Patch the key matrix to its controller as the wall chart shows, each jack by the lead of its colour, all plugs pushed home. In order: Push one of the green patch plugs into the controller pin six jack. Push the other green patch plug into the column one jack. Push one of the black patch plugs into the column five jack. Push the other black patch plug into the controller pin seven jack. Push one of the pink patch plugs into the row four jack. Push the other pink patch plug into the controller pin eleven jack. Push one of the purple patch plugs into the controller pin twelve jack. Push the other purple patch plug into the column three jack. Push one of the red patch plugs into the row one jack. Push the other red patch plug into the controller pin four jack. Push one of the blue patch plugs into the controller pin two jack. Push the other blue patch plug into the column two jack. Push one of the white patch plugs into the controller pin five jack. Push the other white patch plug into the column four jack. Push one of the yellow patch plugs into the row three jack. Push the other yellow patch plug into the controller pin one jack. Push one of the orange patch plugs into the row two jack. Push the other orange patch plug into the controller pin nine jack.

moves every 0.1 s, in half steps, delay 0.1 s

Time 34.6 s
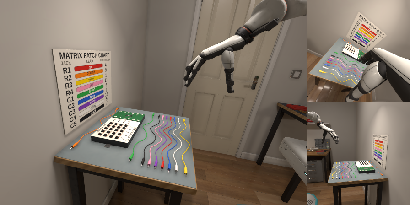C520 R558527389499600501406499535136t521485675i530648677m506649678r482650673l460647646e688445349

hold
R501498502i499500500m500497500
Ri497500500m500473498r500485502l500497502
Ri494500500m501438479r501441491l502469509
Ri493500499m502424446r502417458l509424494
Rm503446440r503431425l510415454
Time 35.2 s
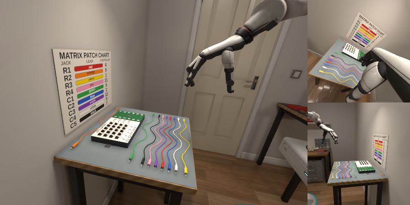C520 R558527389499600501406499535118t521485675i525648677m506599665r483606670l462625654e687445349

Rm502478458r502470435l506447436
Rr501495467l501486451
Rm500499491r501500492l500500482
Rm500500494r501500497l501500496
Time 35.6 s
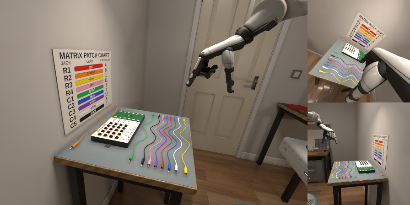C520 R558526389499600501406499535097t521484675i522643678m509562611r485557596l469554590e688445349

Rl501500497 B501498501
Rm500500498 B504493503
Rl501501498 B509485507
Rl501501498 B514477510
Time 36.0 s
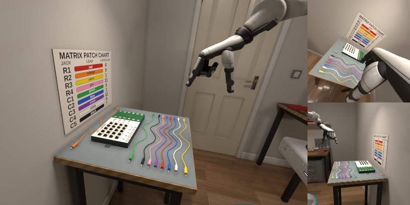C520 R557526390499600501406499534097t521484675i522643678m509562606r486557594l470554587e687445353

B518470513
Rl500501499 B521464516
B524458519
R501500502 B528454521
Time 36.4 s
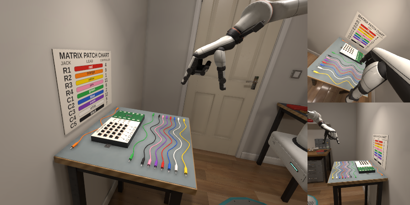C520 R553526400499600501405499530097t521484675i522643678m509562605r486557594l470555585e683445370

B531449523
B533446524
B534444525
B535442526
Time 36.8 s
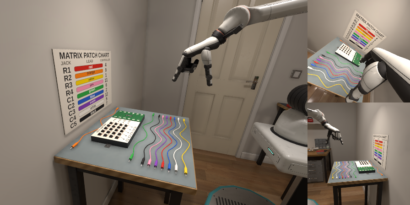C520 R543527419499600501403499522097t521484675i522643678m509562605r486557594l470556585e676445397

B535441527
B535441527
B535443526
B533445525
